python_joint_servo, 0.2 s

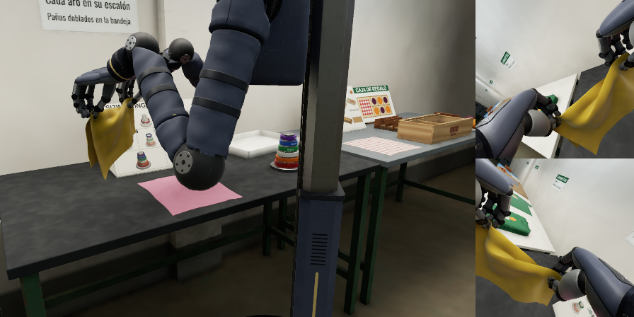R joints 24 27 -49 138 -7 -96 51, 448 -89 315, 32 2 -95, 95 6 32, 1, tips 18 43 121, 21 58 125, 4 58 125, -12 54 122, -28 56 109. L joints 11 17 -30 137 -1 -86 26, 461 94 315, 31 -7 -95, -93 20 -32, 0, tips 16 -46 123, 22 -59 125, 4 -56 125, -12 -53 122, -27 -54 109. Torso joints 869. Base. Camera 13 916 453, 10 -95 -28, -99 -11 1
right.servo_j([0.411, 0.470, -0.853, 2.413, -0.119, -1.669, 0.882])
right.gripper.move(0.001)
right.move_thumb(0.018, 0.043, 0.121)
right.move_index(0.021, 0.058, 0.125)
right.move_middle(0.004, 0.058, 0.125)
right.move_ring(-0.012, 0.054, 0.122)
right.move_little(-0.028, 0.056, 0.109)
left.servo_j([0.195, 0.302, -0.524, 2.395, -0.013, -1.501, 0.448])
left.gripper.move(0.000)
left.move_thumb(0.016, -0.046, 0.123)
left.move_index(0.022, -0.059, 0.125)
left.move_middle(0.004, -0.056, 0.125)
left.move_ring(-0.012, -0.053, 0.122)
left.move_little(-0.027, -0.054, 0.109)
torso.move(0.869)
base.move(0.000, 0.000, 0.000)

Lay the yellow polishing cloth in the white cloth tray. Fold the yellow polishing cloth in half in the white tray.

right.servo_j([0.422, 0.508, -0.823, 2.439, -0.047, -1.617, 0.846])
right.gripper.move(0.000)
right.move_thumb(0.017, 0.053, 0.117)
right.move_index(0.021, 0.048, 0.122)
right.move_middle(0.004, 0.053, 0.123)
right.move_little(-0.028, 0.055, 0.109)
left.servo_j([0.191, 0.260, -0.562, 2.441, -0.125, -1.580, 0.484])
left.move_thumb(0.017, -0.064, 0.115)
left.move_index(0.021, -0.049, 0.121)
left.move_middle(0.005, -0.051, 0.122)
left.move_little(-0.027, -0.055, 0.109)
